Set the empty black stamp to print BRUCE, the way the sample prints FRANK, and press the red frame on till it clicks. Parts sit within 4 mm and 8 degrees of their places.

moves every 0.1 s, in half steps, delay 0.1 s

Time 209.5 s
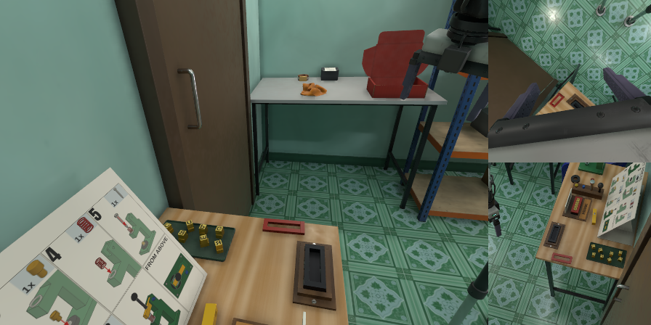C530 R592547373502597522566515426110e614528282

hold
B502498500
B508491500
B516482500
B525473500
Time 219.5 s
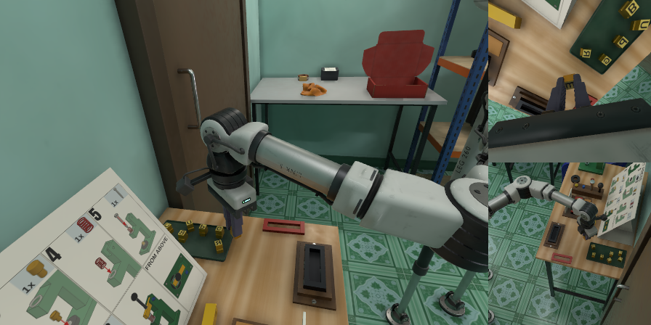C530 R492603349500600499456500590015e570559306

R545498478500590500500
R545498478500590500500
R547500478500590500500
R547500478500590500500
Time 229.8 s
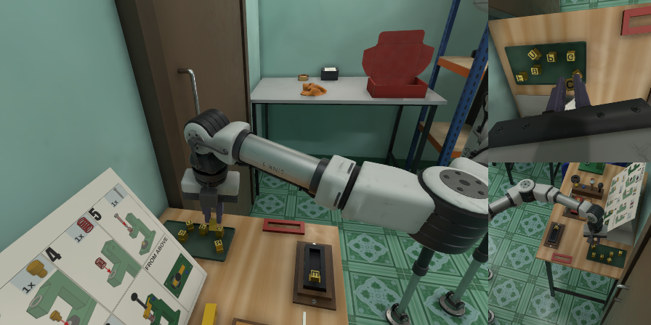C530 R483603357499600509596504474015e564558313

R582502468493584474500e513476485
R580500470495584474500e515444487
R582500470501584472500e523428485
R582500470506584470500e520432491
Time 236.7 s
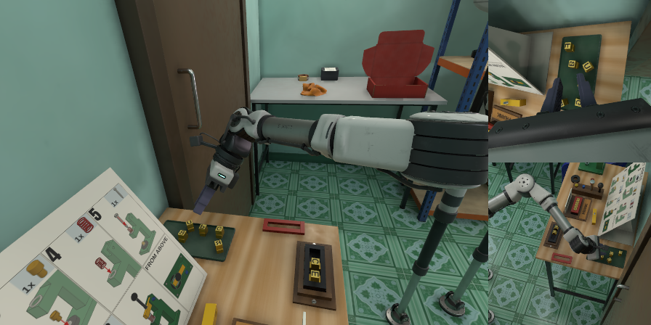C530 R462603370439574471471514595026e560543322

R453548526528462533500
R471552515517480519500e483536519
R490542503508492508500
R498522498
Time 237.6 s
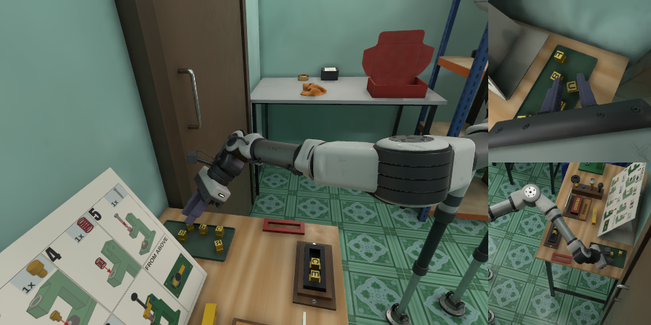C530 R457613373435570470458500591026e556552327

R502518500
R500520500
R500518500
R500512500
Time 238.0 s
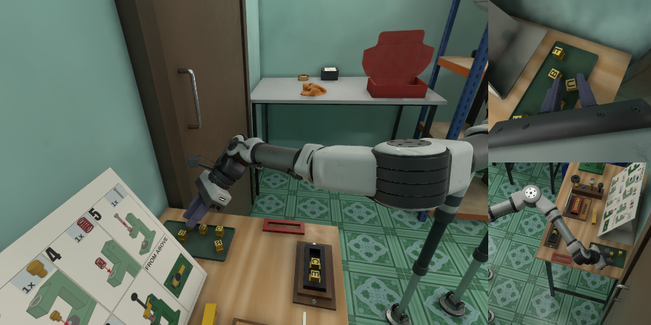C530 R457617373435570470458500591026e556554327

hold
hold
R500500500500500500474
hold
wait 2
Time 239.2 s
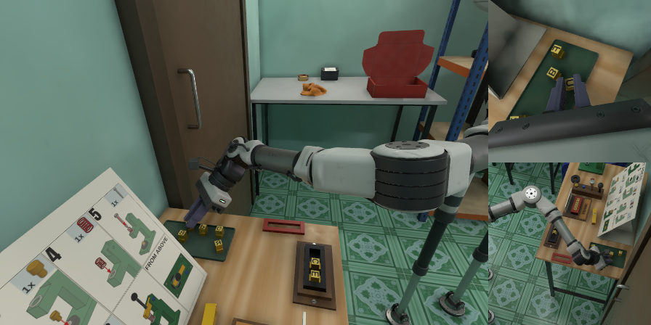C530 R457616373435570470458500591015e556553327

R520426491500494498500
R543420482502488496500
R576438470504474494500
R602464455506462492500
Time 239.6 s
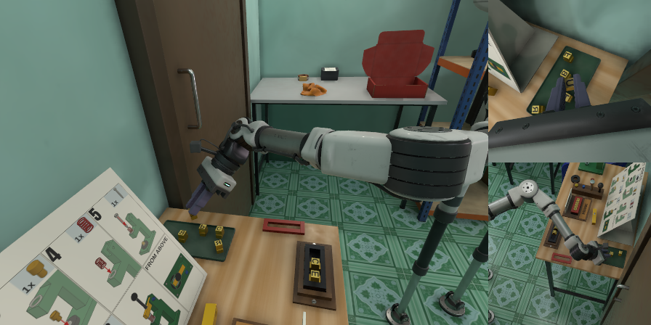C530 R465602369439571466451499587015e560545322

R617488448505454490500
R621498446504452492500
R623502448500450494500e528480469
R625502446498450496500
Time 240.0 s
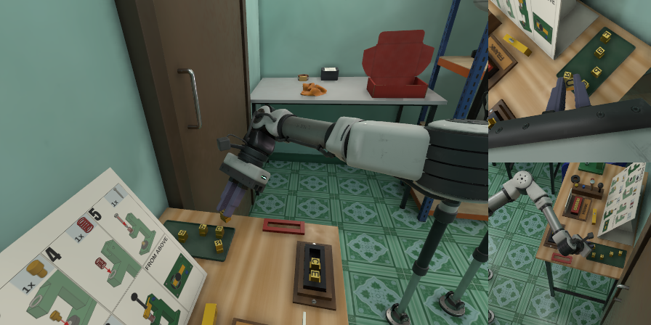C530 R488601359455575452426499567015e566541315

R625500448496448498500
R623502446494448500500e529462481
R623502448492450502500e529456485
R621502448490454503500
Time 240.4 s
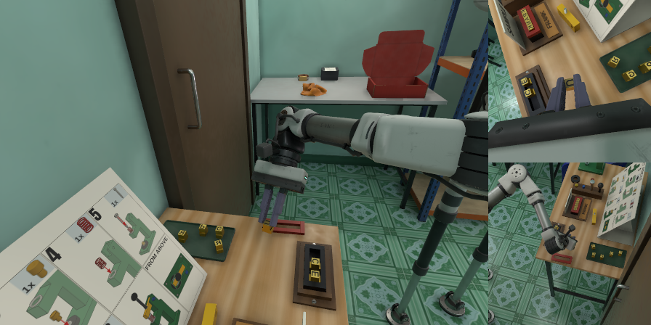C530 R513600349473573437408500539015e572534310

R610514454492464502500e529486475
R590526463494476502500e527474485
R557536477e514482497
R529538489
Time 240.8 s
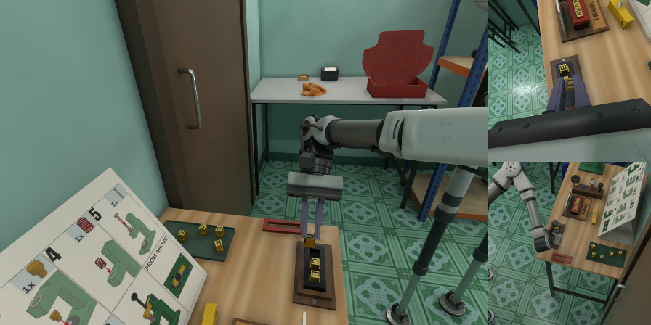C530 R531604342484569430403500522015e577530307

R508528496500498498500
hold
hold
hold
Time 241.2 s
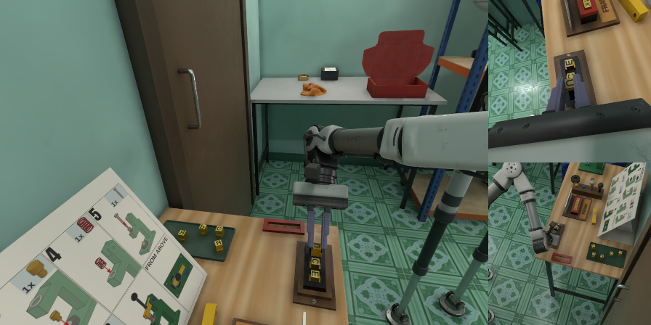C530 R532608342485570430402500521015e576532307

R498502500
R498506500
R498510500
R498512498
R498512498
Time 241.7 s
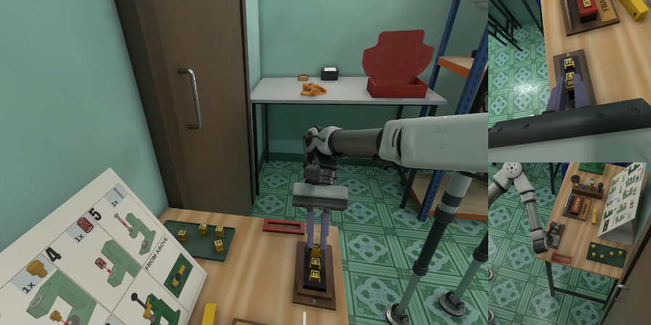C530 R532609342485570430402501522015e576533307

R500512500
R500512500
R500512500
R500512500
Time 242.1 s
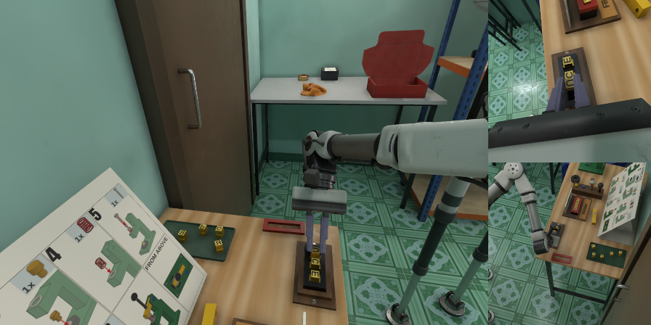C530 R532612341485570430402501522015e575534307

R500512500
R498512498
R498510498
R498508496
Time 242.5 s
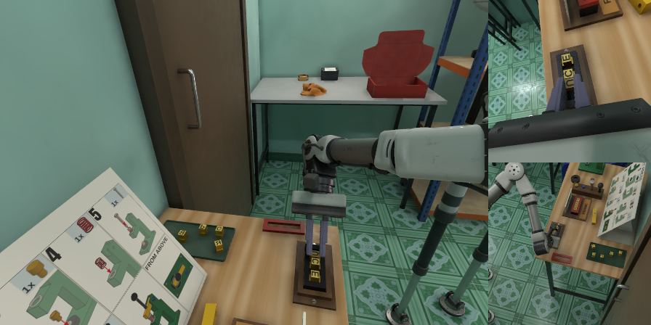C530 R531614341485569430402500521015e574536307

R498506494
R499506490
R499506486
R497506486
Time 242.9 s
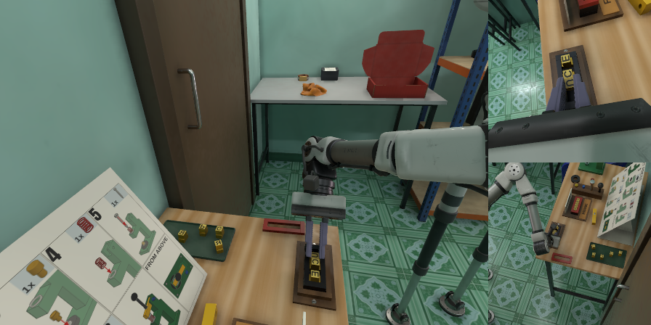C530 R531614340484569430402500522015e575536307

R500502502
R502504508
hold
hold
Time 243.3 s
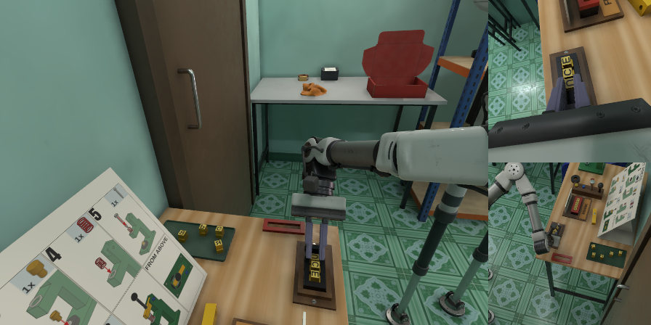C530 R531614340485569429402500521015e575536307

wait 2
R500506500502500500500
R500506496
R498504492
R499504486
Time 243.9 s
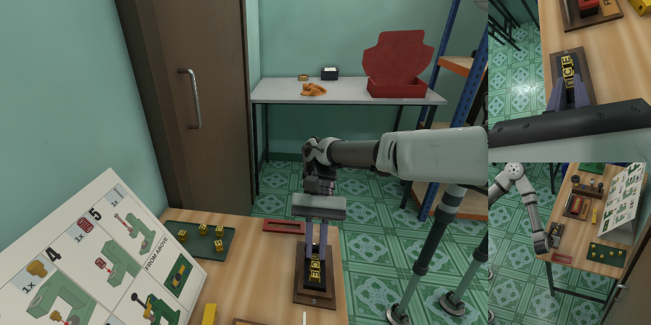C530 R531614340484569430402500522015e575536307

R499504484
R499504486
R499504488
R498506492
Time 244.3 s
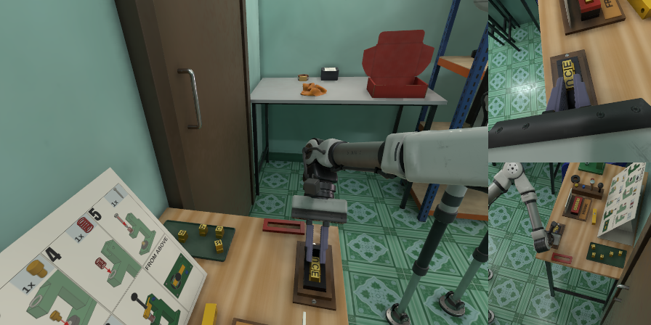C530 R531614337484569430402500521015e577535305

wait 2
R500502498
R500502498500500498511
hold
R500502498500500500500
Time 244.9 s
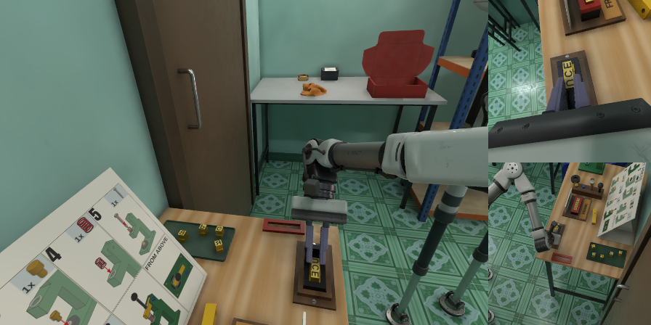C530 R531614337485570430402500521015e577535305

hold
hold
hold
R500496500
R500476500
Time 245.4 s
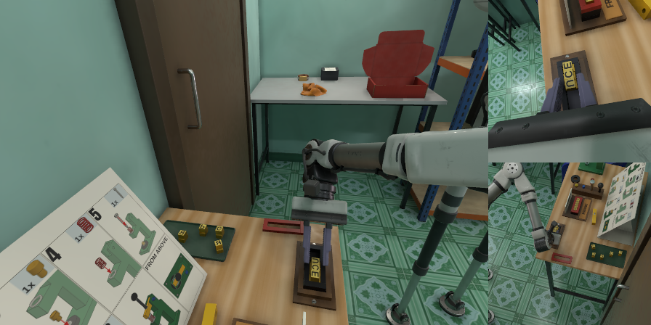C530 R531614337485570430402500521026e577535305

R494454502502504500500
R471436511506516496500
R443436521508530492500
R408454533512550493500
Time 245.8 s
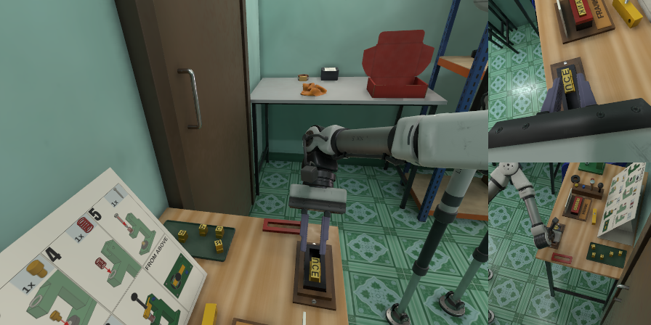C530 R525604339479572434405501531026e580529305

R386478540512566493500e505518486
R374494544510574497500e497546480
R370500545506576502500e493546486
R371502548502576508500
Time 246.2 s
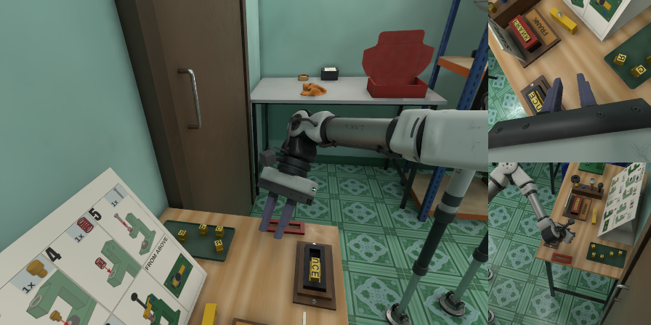C530 R501601347456577455429501571026e580534303

R375508548497574512500
R396528539495560512500
R420548528495544512500
R457556518498524508500
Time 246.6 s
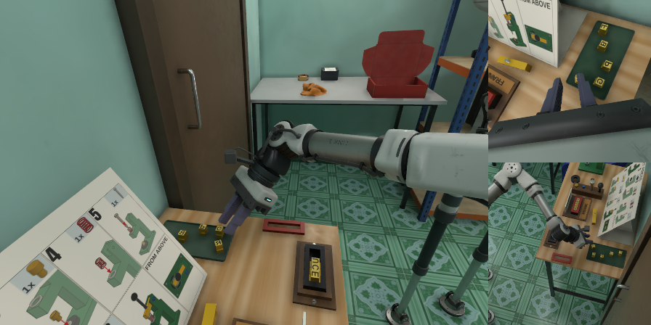C530 R480605354436573475464500593026e577541303

R484550509
R498532502
R500514500
hold
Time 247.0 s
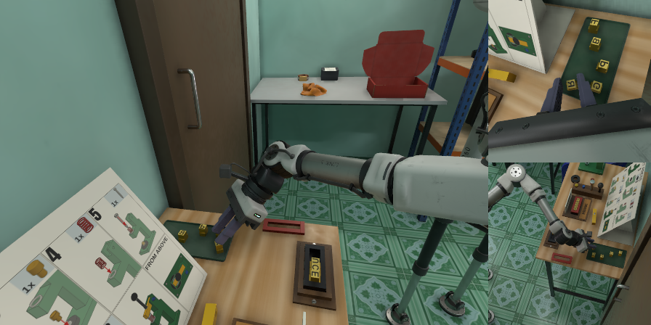C530 R478612355434572478468500595026e575546303

hold
R498508500500502500500
R496516498500504502500
R496522498
R500524498
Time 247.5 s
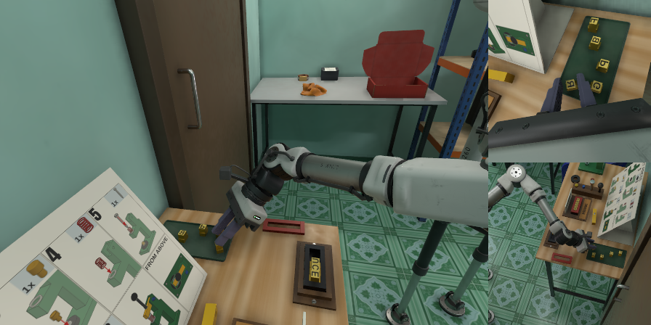C530 R478614355433571479469500595026e575548303

R500518500
R500512500
hold
hold
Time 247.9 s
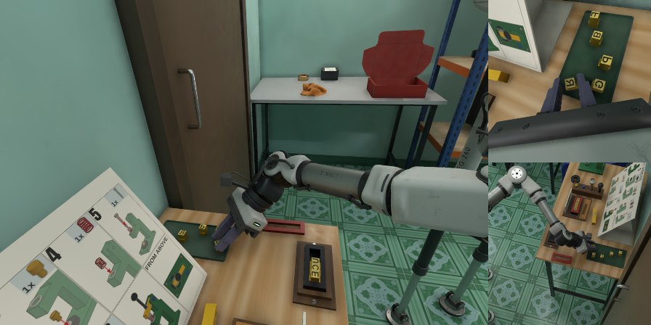C530 R478618355433571479470500595026e575550303

hold
R500500500500500500474
hold
hold
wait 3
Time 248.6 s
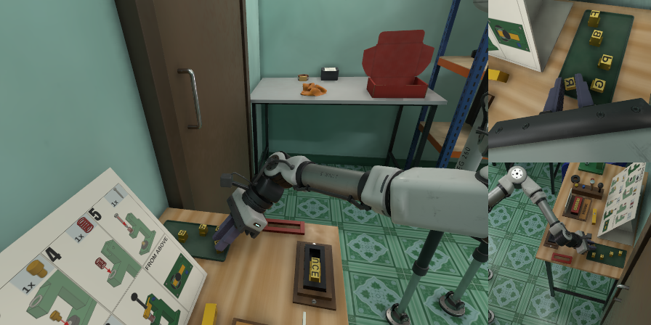C530 R478618355433571479470500595015e575550303

hold
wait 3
R500476500e504478500
R504452500500498498500
R522428495502488496500
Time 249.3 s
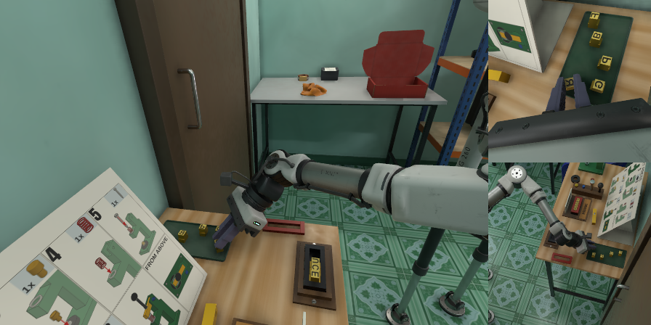C530 R478611355434572478469500595015e575546303

R545426488504474492500
R579440478507454488500
R608464471507434486500e510458506
R626486466503424488500e503466510
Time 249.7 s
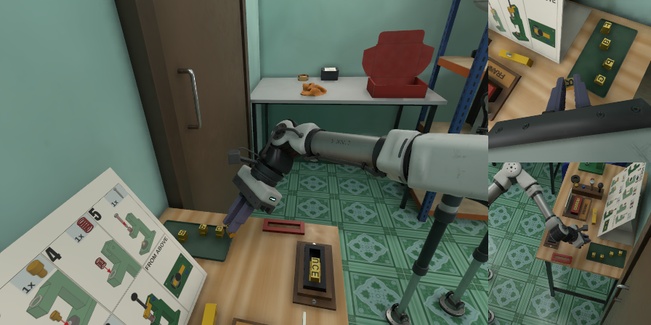C530 R492601351446577465444498583015e579537303

R630496467498420494500
R632502467492420500500
R630504467488422503500
R618512470488436503500
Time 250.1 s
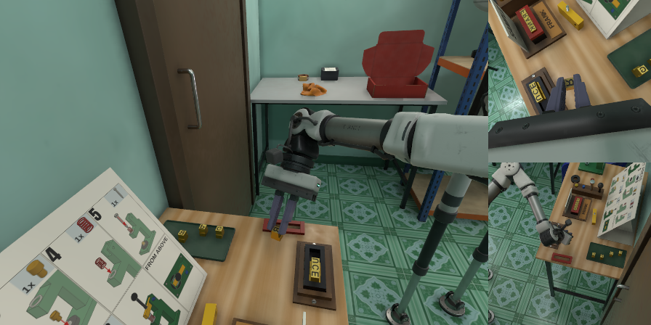C530 R521601344475574438407500537015e578534304

R597524477488454503500e496492508
R563536485492474502500e493482514
R530538494e491490514
R510526499500496500500
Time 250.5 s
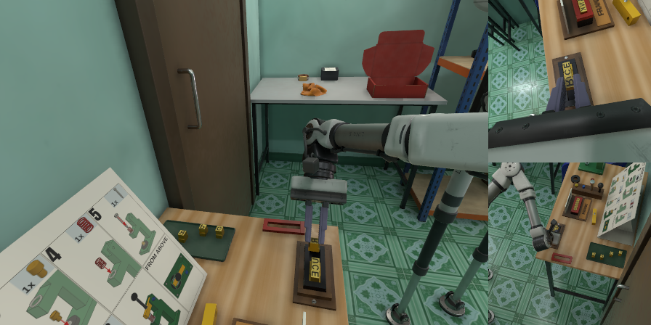C530 R531607342485571431402500522015e577532306

hold
hold
hold
R500502500
R500506500
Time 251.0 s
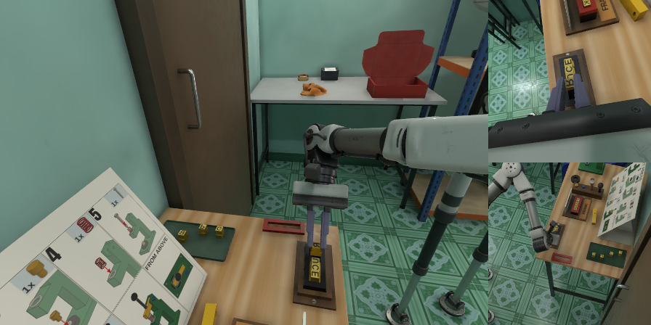C530 R532608342485571432402500522015e577533306

R500510500
R500512500
R500512500
R500512500
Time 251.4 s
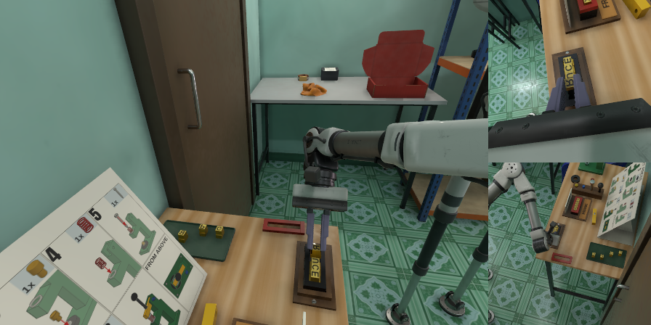C530 R532611342485571432402500522015e576534306

R500512500
R500512500
R500510500
R500512498
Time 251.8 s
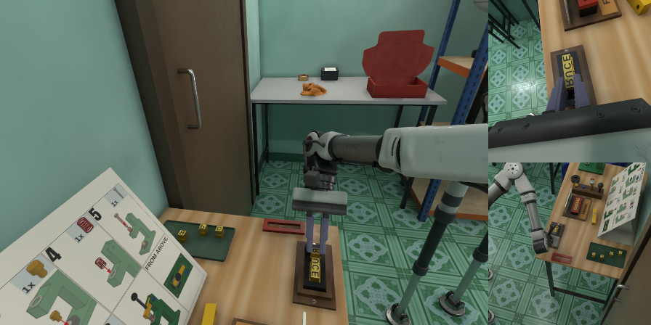C530 R532613342485571432402500522015e576535306

R500512498
R498510496
R498506496
R500504496
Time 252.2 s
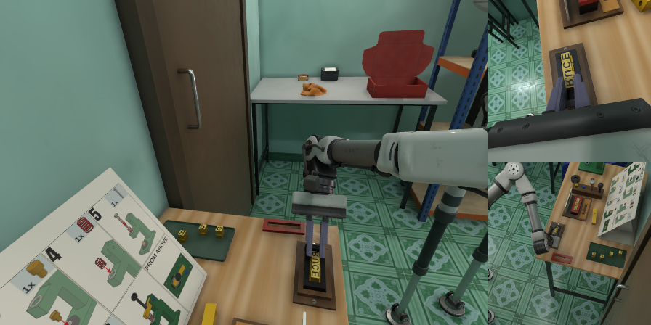C530 R531615341485571432402500522015e575536306

R500502496
hold
hold
R500500500500500500500
hold
hold
hold
R500500500500500500511
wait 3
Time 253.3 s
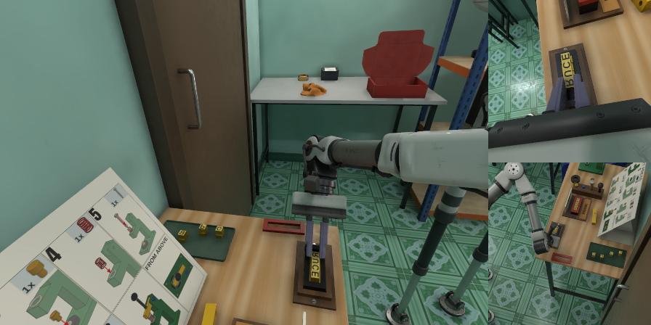C530 R531615341484571432402500522015e575536306

hold
hold
R500492500
R500472498
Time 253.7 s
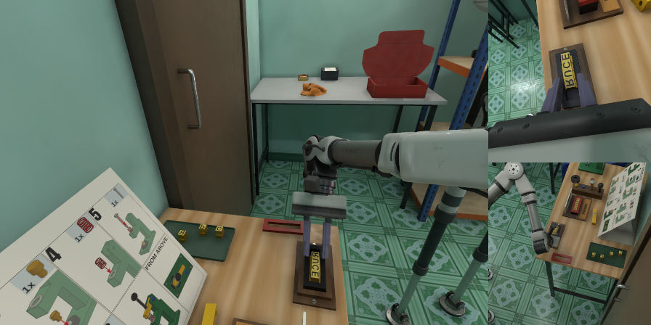C530 R531615341484571432402500522026e576536306

R488450499502506498500
R462434508506516494500
R429440520513532489500
R398462531519554485500
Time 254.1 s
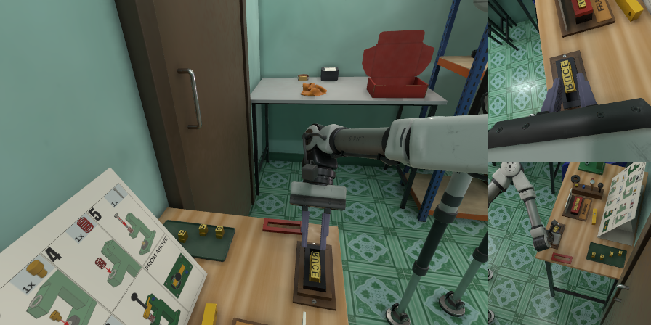C530 R527604342482574435404501529026e579530306

R382486538523570485500
R374498542523580489500
R372500542518584495500
R372500542514586503500
